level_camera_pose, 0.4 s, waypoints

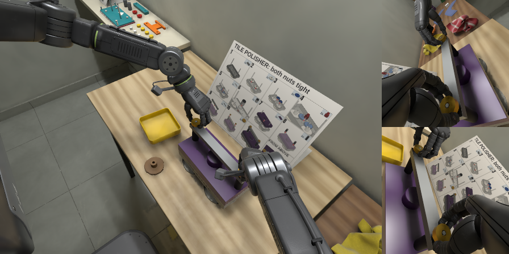R 140 555 285, -1 100 -2, 20 2 98, 23, tips 11 22 104, 20 57 105, 5 59 106, -8 34 49, -18 33 44. L 18 556 460, -2 100 1, -81 -2 58, 22, tips 14 -22 104, 20 -57 105, 5 -57 105, -8 -34 50, -18 -33 44. Base. Camera 724, 0 79 62, 100 0 0
R535639321499600498520502598023t500500500i500500500m500500500r500500500l500500500 L505639365498600501419498558022t500500500i500500500m500500500r500500500l500500500 B500500500

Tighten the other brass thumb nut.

R535638322500600500586500550008t504512497i499494498m500492497l500501501 L505639365500600500490500600007t500483495i499508498m500509497r499500499l500500499
